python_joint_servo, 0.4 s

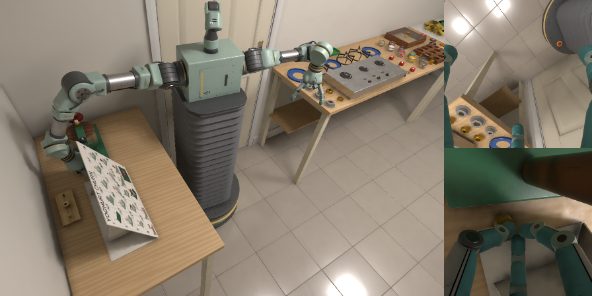R joints 139 67 130 79 -10 58 17, 146 -633 32, -7 36 -93, 40 87 30, 5, tips 0 -11 148, 8 5 146, -8 5 147. L joints 132 97 -100 133 -137 155 -115, 241 441 286, 1 0 -100, 0 -100 0, 142, tips 0 82 147, 71 -41 147, -71 -41 147. Torso joints 429. Base. Camera 1100 -465 1113, -60 32 -73, 40 91 7
right.servo_j([2.426, 1.173, 2.272, 1.376, -0.180, 1.015, 0.293])
right.gripper.move(0.005)
right.move_thumb(0.000, -0.011, 0.148)
right.move_index(0.008, 0.005, 0.146)
right.move_middle(-0.008, 0.005, 0.147)
left.servo_j([2.304, 1.684, -1.743, 2.321, -2.389, 2.713, -2.006])
left.gripper.move(0.142)
left.move_thumb(0.000, 0.082, 0.147)
left.move_index(0.071, -0.041, 0.147)
left.move_middle(-0.071, -0.041, 0.147)
torso.move(0.429)
base.move(0.000, 0.000, 0.000)

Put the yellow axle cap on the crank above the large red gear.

right.servo_j([2.414, 1.181, 2.283, 1.357, -0.180, 1.002, 0.300])
right.move_thumb(0.000, -0.011, 0.147)
